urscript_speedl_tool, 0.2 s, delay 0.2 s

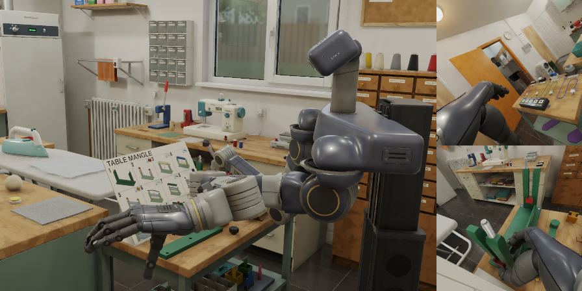R -61 569 1748, -66 73 16, 43 19 88, 36, tips 15 21 125, 24 72 125, 6 71 125, -10 40 61, -22 40 55. L -160 362 697, -57 81 -15, 79 59 20, 96, tips 15 12 123, 21 -106 124, 4 -106 125, -13 -107 122, -28 -104 102. Base. Camera 644, 1 22 98, 100 -3 0

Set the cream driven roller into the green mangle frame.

speedl(in_tool([-0.001, -0.026, -0.093, 0.00, 0.00, 0.00]), a=5) # right
rq_move(160) # right
set_thumb([0.000, 0.000, 0.000]) # right
set_index([0.000, 0.000, 0.000]) # right
set_middle([0.000, 0.000, 0.000]) # right
set_ring([0.000, -0.001, 0.006]) # right
set_little([0.000, 0.002, 0.005]) # right
speedl(in_tool([0.000, 0.000, 0.000, 0.00, 0.00, 0.00]), a=5) # left
rq_move(0) # left
set_thumb([0.000, 0.000, 0.000]) # left
set_index([0.000, 0.000, 0.000]) # left
set_middle([0.000, 0.000, 0.000]) # left
set_ring([0.000, 0.000, 0.000]) # left
set_little([0.000, 0.000, 0.000]) # left
set_base([0.000, 0.000, 0.00])
